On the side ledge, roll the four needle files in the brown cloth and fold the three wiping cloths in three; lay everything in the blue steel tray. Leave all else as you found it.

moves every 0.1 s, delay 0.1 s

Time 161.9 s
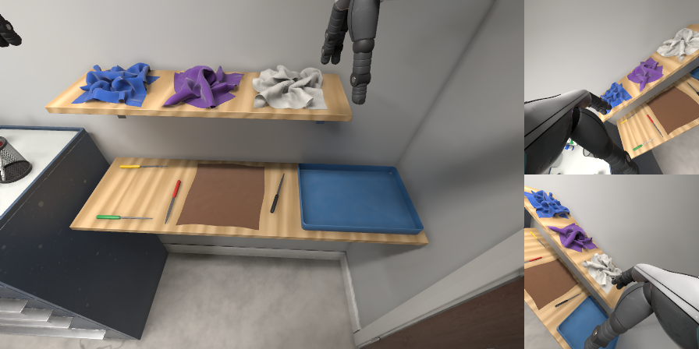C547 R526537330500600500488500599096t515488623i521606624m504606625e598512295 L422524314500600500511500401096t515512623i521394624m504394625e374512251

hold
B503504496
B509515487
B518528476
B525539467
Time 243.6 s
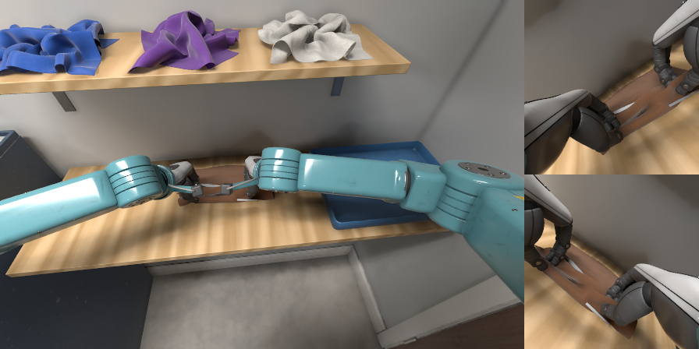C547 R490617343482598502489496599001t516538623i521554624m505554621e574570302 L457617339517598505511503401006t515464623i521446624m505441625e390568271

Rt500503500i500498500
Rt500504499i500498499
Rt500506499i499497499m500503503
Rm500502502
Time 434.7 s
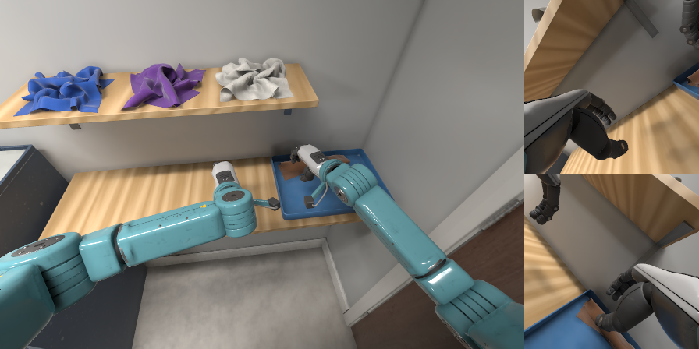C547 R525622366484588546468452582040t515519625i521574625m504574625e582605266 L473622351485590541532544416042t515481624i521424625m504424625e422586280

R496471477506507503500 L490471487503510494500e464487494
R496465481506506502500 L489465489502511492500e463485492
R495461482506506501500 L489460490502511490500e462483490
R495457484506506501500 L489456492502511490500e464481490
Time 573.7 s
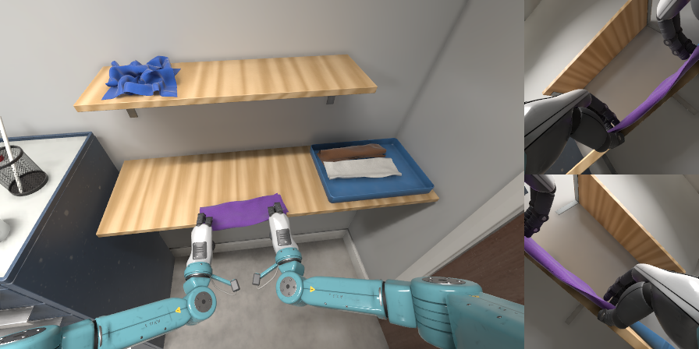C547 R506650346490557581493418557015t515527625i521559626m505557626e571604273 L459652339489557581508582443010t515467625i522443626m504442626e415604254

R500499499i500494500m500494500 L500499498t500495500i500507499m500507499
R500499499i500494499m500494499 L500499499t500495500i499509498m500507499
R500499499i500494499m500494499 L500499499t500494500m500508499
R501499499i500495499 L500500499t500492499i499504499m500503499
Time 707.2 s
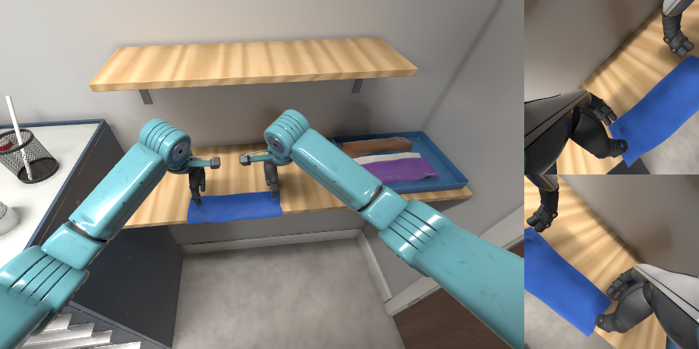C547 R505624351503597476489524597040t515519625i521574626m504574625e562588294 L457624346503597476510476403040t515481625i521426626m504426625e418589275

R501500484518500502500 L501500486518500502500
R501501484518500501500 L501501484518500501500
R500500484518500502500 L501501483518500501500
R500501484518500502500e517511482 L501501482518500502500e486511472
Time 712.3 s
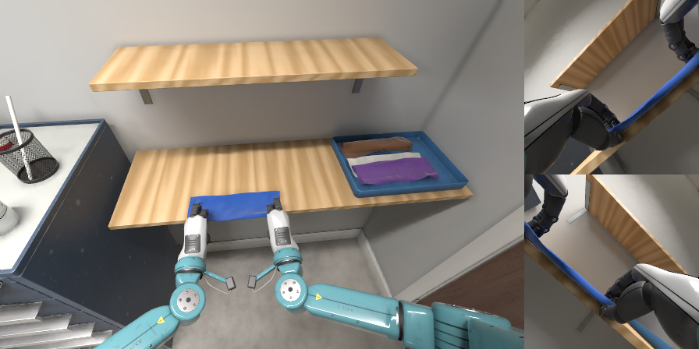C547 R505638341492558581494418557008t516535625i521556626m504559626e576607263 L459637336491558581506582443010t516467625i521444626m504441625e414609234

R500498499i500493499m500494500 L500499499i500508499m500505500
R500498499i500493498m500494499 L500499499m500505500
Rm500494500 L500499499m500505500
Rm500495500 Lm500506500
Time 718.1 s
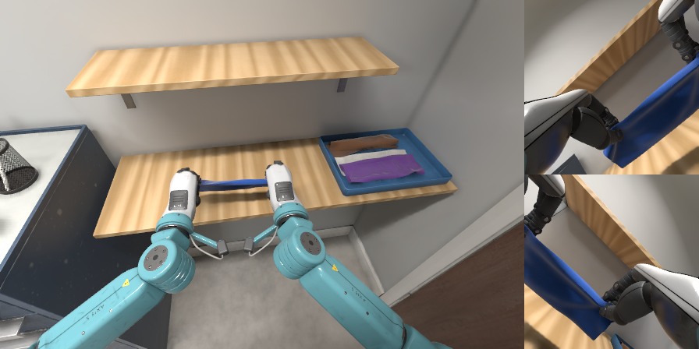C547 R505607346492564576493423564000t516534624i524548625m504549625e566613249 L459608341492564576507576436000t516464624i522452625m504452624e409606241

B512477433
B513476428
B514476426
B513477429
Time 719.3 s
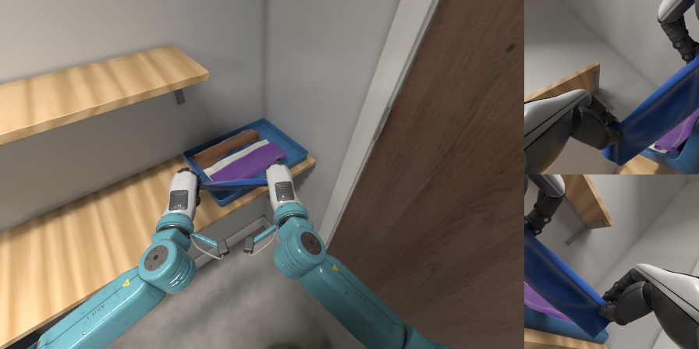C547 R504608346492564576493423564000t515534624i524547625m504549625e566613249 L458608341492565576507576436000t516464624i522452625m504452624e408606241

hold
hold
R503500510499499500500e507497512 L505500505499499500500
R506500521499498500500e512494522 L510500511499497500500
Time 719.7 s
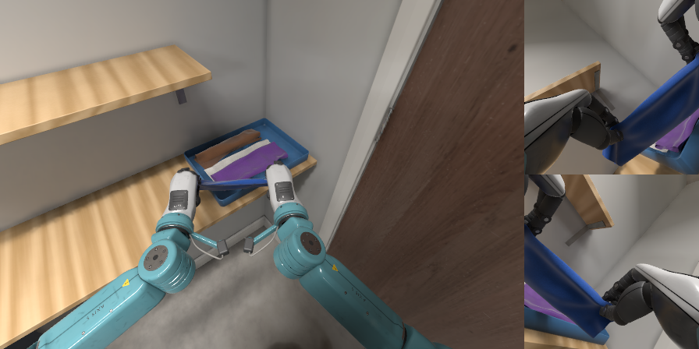C547 R504608346492564576493423564000t515534624i524547625m504549625e566613249 L458608341492564576507576436000t516464624i522452625m504452624e408606241

R510500532498496499500 L515500517498496499500
R511500538497495499500 L517500520497495499500
R511499539497494499500 L517499521497495499500
R510499538497494499500 L517499521497494500500
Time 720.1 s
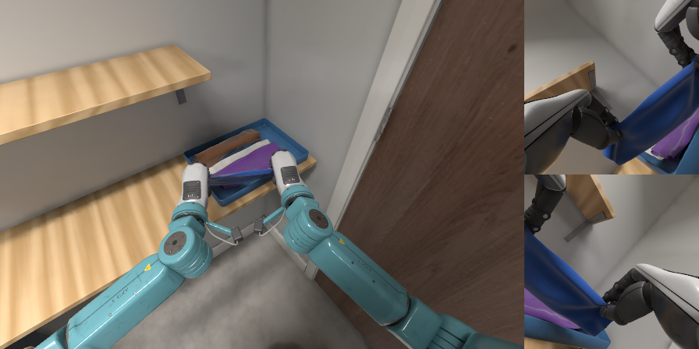C547 R507608356489566574490425565000t515535624i524547625m504549625e570610260 L463608346489566574510575435000t516464624i522452625m504452624e417607247

R510499537497494500500 L516500520497494500500
R509499535497494500500 L514500519498495499500
R507499533497495499500e510481529 L511499519498495499500
R505500532498495499500e508480528 L510499519497495499500
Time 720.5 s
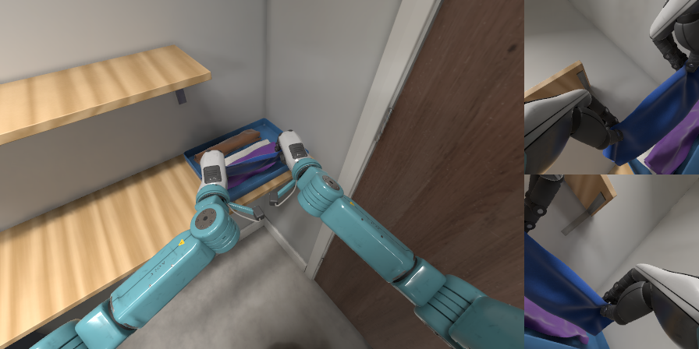C547 R511608373483570570483428568000t514536624i524546624m504548625e575603272 L470608356483570570517572432000t516464624i522452625m504452624e429606255

R504500530497494500500e506480526 L508500518497495499500
R503500528497494500500e504479524 L506500517497495499500
R501499525497494499500e502479523 L504500516497494499500
R500499523497495499500e500479522 L503500515497494499500e511487518
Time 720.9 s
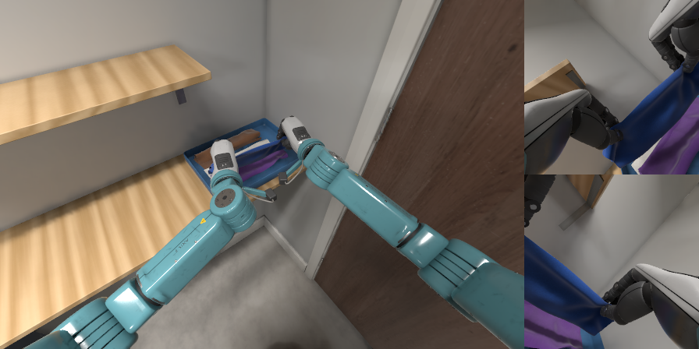C547 R513608385479572566478431569000t514536624i524546624m504548625e577595283 L473608362479572566522569431000t516464624i522452625m504452624e438603262

R498500522497495499500 L501500514497495499500e506486519
R496500520497495499500 L498500513497495499500e505487516
R493500517497495499500 L495501512497496499500e504489513
R492501515496496499500 L494501511496497499500e501490512
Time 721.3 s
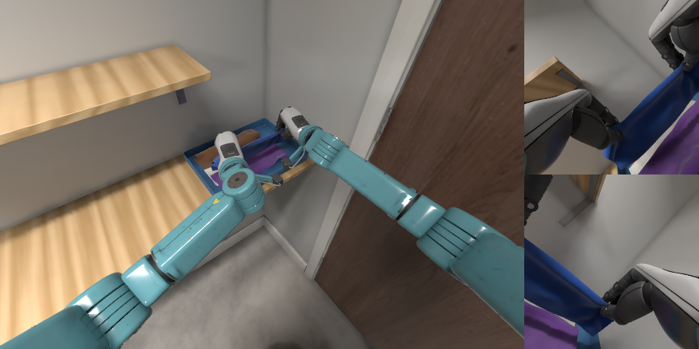C547 R512608395475576560470435570000t514536624i524547624m504548625e576586292 L474608369475576560530565430000t516464624i522452625m504452624e443597270

R491503514495498498500 L493503511495498498500e496489513
R491505513494500497500 L492505511494499497500e492488514
R490507512494500497500 L490506512494500497500e491487513
R491507512494500497500 L489508512494500498500e493489510
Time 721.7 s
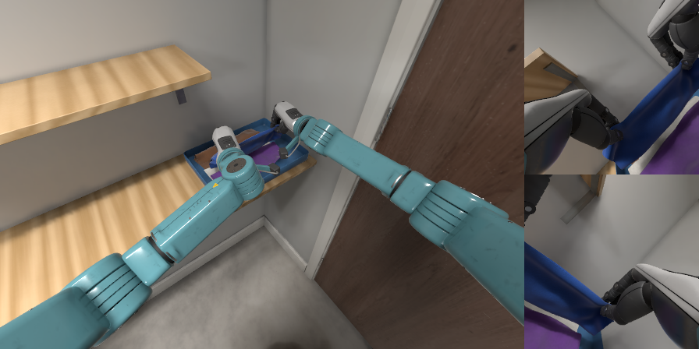C547 R508609400474579555467439572000t514536624i524547624m504548625e571578300 L471609373474580555533561428000t516464624i522452625m504452624e442593275

R493506509495500498500 L492507510496500498500e496492508
R496504506497500499500 L495505507497501498500e496494506
R499502503 L497502504498501499500
hold
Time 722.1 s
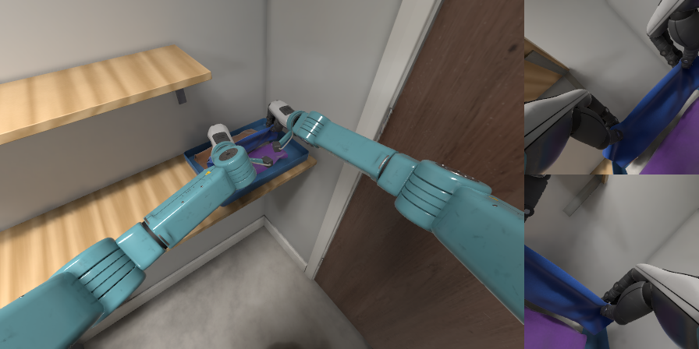C547 R505612405477584549465446577000t514536624i524547624m504548625e565572304 L468613378478584549536554423000t516464624i522452625m504452624e440589279

hold
hold
hold
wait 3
R501504500499500499500 L500504500
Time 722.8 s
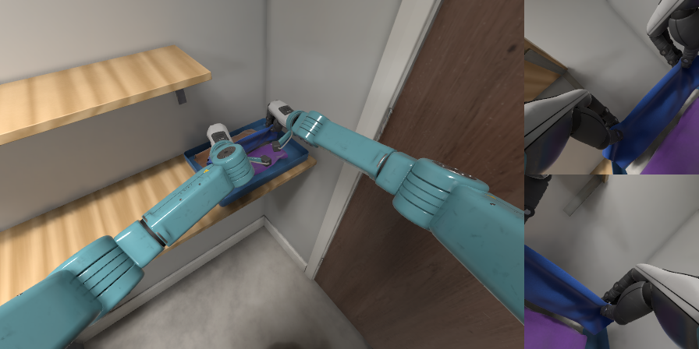C547 R505612405477584549465446577000t514536624i524547624m504548625e564572304 L467613378478585548535553423000t516464624i522452625m504452624e439588279

R501508500 L500508499499500500500
R501511499499500499500 L501512498498500499500
R502513497498500499500 L502513497e499500501
R503512496498500499500 L503511496498500499500e498498502
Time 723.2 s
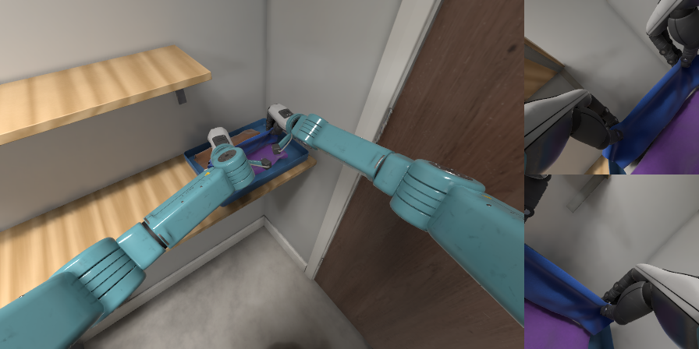C547 R505616405478586547464448578000t514536624i524547624m504548625e563572304 L468616378479586547536551422000t516464624i522452625m504452624e440589279

R504509496498500499500 L503508496e498499501
R505506494498500499500 L504506494498500499500e500501499
R507504492498500499500 L506505491497500499500e500503498
R507503491498500499500 L507504490
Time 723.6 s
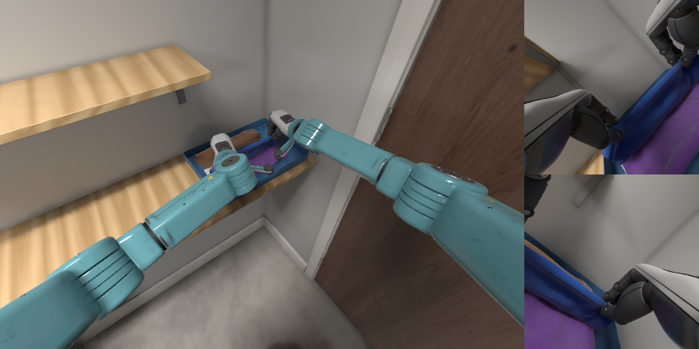C547 R507619402480587545463451579000t514536624i524547624m504548625e565573303 L470620375479587545536549421000t516464624i522452625m504452624e439589279

R508505490497500499500 L507504490498500499500
R507506491 L506505492498500499500
R506507492498500499500 L506507492497500499500
R505508493498500499500 L505508492
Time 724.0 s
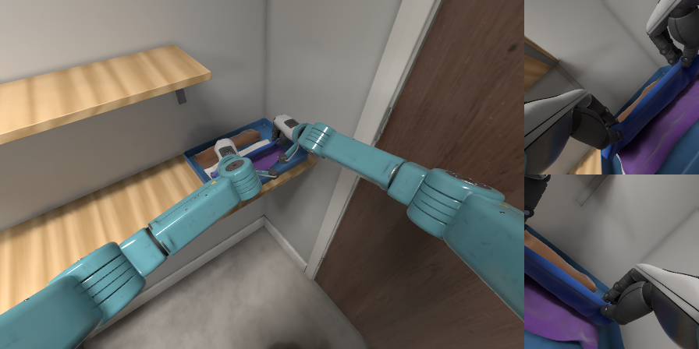C547 R510621398481589542463454581000t514536624i524547624m504548625e570575302 L472622372481589542537546419000t516464624i522452625m504452624e440590278

R506508493498500499500 L505508493498500499500e500500500
R505509494498500499500 L505509494498500499500e498498502
R505508495498500499500 L504509494498500499500e499498501
R504509495498500499500 L503509494498500499500e500501499
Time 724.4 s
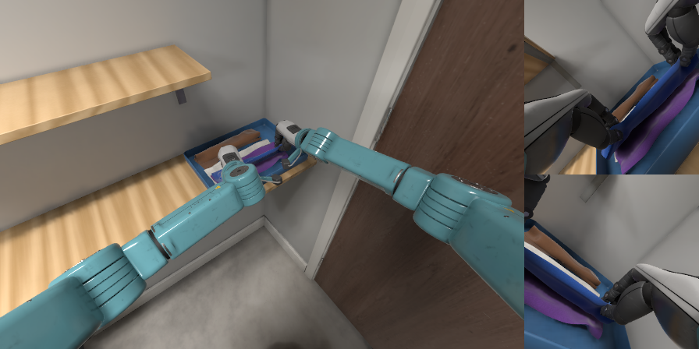C547 R512625395482590539462457582000t514536624i524547624m504548625e573576301 L475625369482590539537543418000t516463624i522452625m504452624e440590277

R504509495498500499500 L503509495498500499500e501501499
R504510495498500499500 L503509496498500499500e501501500
R503508497 L503508497e500499501
R502508497499500500500 L502508497499500500500e500499501
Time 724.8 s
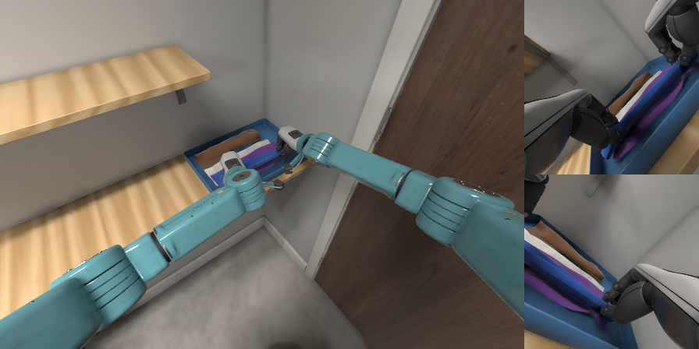C547 R514629393483591537462459583000t514536624i524547624m504548625e574577300 L476629367483591537538541417000t516463624i522452625m504452624e441591277

R502508498499500500500 L501508497e499498501
R502507499 L501507498499500499500
R501504499 L500504499
L500502499499500500500
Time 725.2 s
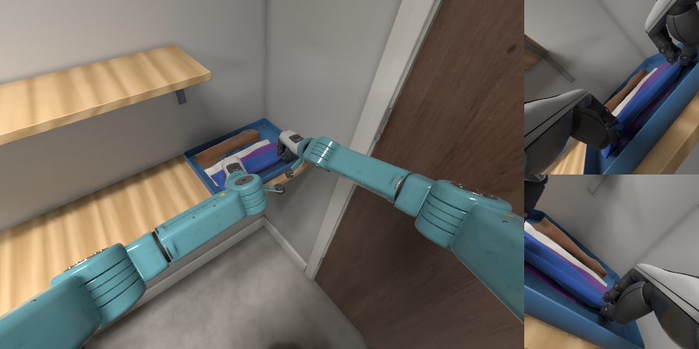C547 R514632393483592536462460583000t514536624i524547624m504548625e574578299 L477632366483592536538540417000t516463624i522452625m504452624e441590278

R500501500
L500500500
hold
R501500500499500500500 Lt501481493
R501500500498500499500t502512495i496495497m500502499 L500500500499500499500t501489495i498505497m500497500
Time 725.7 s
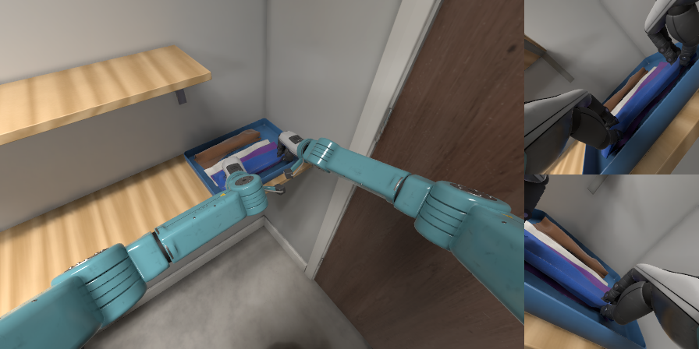C547 R514632392483592536462460583000t514536624i524547624m504548625e573578299 L477633366483592535538539416000t516463624i522452625m504452624e441590277

Rt501497499i497512501m500513500 L500500500498500499500t500504499i500488501m500486502
R500499501498499499500t501486501i499521502m500518501 L500500500498500499500t499515500i500478500m500482501
R500499501498499499500t501483501i499524500m500522501 L500500500498500499500t500518501i500479500m500478501
R499499501498500499500m500515501 L500499501498500499500t500514501i499484500
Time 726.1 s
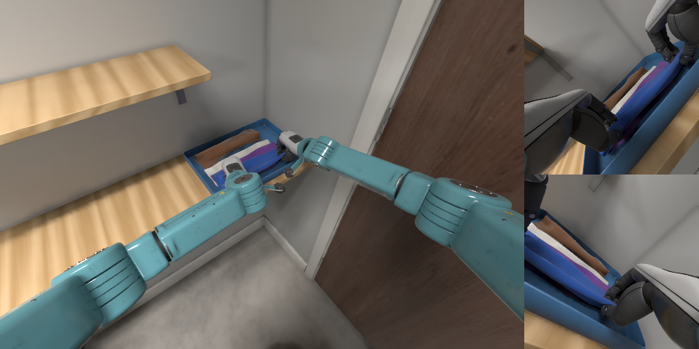C547 R515632392485593534461463584008t515534623i522556625m504558625e573577300 L477633365484593533539537416009t516466623i522443625m504441625e441590278

R499500500498500499500t500494500i499508499m500508500 L500499501498500499500t500506500
R499499500498500499500 L500499501498500499500t500501500i500498500m500498500
R500499500497500499500 L500499500498500499500
R500499500497500499500t500498500 L500498500498500499500
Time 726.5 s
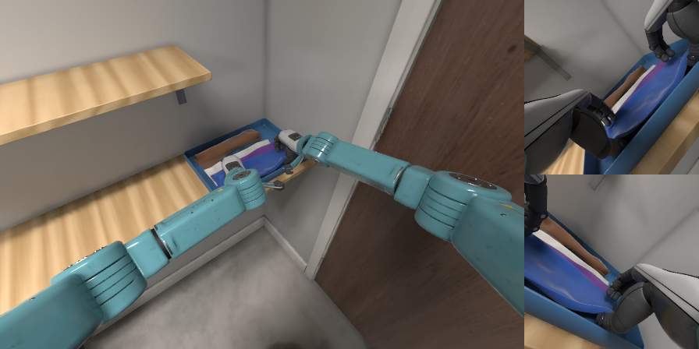C547 R515632393486594531460465585036t515522624i521573625m504573625e573575301 L477633366486594531539534415037t515479624i521427625m504427625e441590278

R500498500498500499500 L500498500498500499500
R499498500498500499500 L500498501498500499500
R499498500498500499500 L500497501498500499500
R500497500498500499500 L500497500498500499500
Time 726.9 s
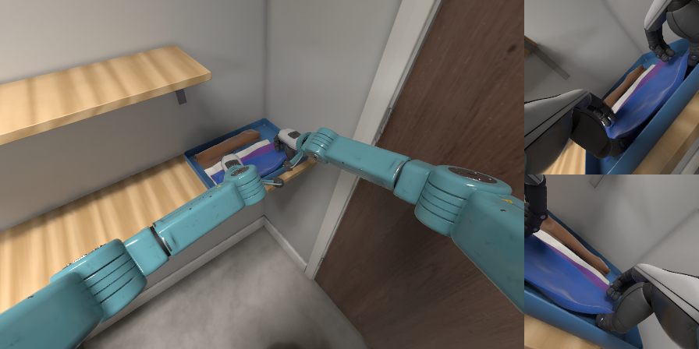C547 R515632392487595528460470586037t515521624i521573625m504573625e572573303 L477632366487595528540531414037t515479624i521427625m504427625e441589279

R500497500498500499500t500501500 L500497500498500499500
R500497500498500499500t500501500 L500497500497500499500
R499497500498500499500 L500497500
R499497500498500499500 L500497500498500499500
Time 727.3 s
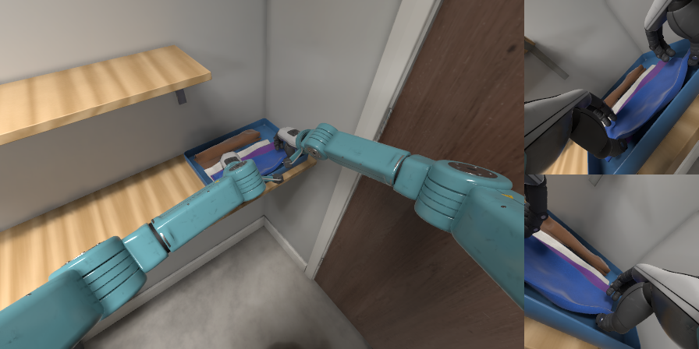C547 R515630392489596525460473587037t515521624i521573625m504573625e572571303 L477631366488596525540527413037t515479624i521427625m504427625e441588279

R500496500498500499500 L500497500498500499500
R500496500 L500497500
R501496500499500500500 L500497500
R501496499 L501495499
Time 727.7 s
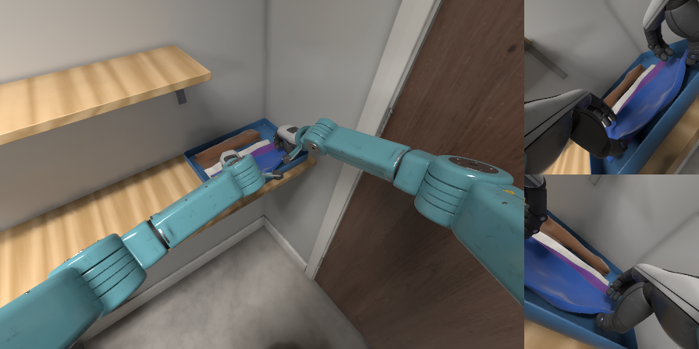C547 R515629392490597523459475588037t515521624i521573625m504573625e571569304 L477630365490597522541525412037t515479624i521427625m504427625e441588280

R501494498 L501494498
R502493497501500500500 L502493497501500500500
R503492497502500501500 L502493497
R503493497502500501500 L502493496502500501500
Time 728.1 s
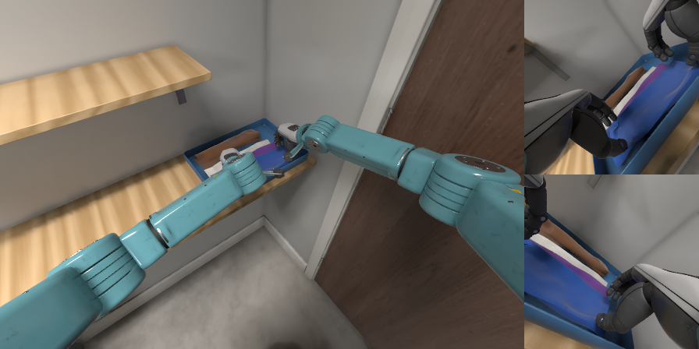C547 R515627392490597522459475588037t515521624i521573625m504573625e574569304 L477627365490597523541525412037t515479624i521427625m504427625e440588280

R502493496502500501500 L502492496502500502500
R501491494503500501500 L501491494503500502500
R501489491504500502500 L501489492504500502500
R501490487505501503500 L501489487505501502500
